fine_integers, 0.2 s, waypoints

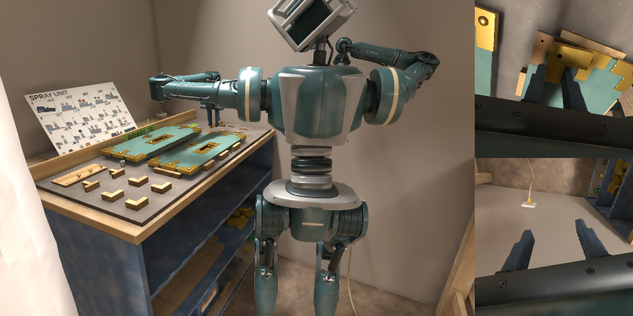R 359 -139 228, 0 0 -100, 0 100 0, 60. L 361 409 94, 0 0 -100, -24 -97 0, 24. Base. Camera -906 136 461, 91 12 -39, 12 -99 -1
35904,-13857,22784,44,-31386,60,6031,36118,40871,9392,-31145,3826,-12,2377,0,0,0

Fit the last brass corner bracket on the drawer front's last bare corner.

35905,-13882,22753,43,-31391,70,6031,34536,41609,8213,-30897,5527,55,1393,-11,5,0
